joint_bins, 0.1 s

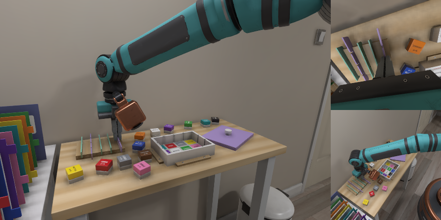R joints -22 23 87 0 70 -146, 809 307 37, 0 0 -100, -20 -98 0, 2. Camera 234 505 294, 80 -54 -27, -56 -83 1

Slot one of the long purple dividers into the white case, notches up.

129 124 129 128 131 139 0
